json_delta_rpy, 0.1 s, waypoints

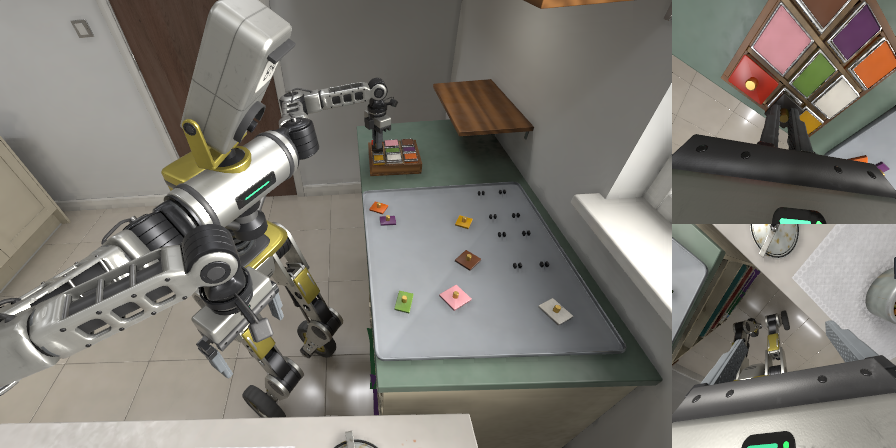R 320 -244 243, 0 0 -100, 0 -100 0, 110. L 49 636 89, 0 1 -100, 88 -47 0, 13. Base. Camera 634 -375 753, -47 57 -67, 82 57 -8

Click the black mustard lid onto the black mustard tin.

{"right": {"position": {"x": -0.8, "y": -0.1, "z": 0.0}}, "left": {"position": {"x": 1.4, "y": 1.1, "z": -9.2}, "rotation": {"roll": -0.2, "pitch": -0.1, "yaw": -0.7}, "grip": 0.00}, "base": {"forward": 0.0, "left": -0.1, "turn_left": 0.0}}
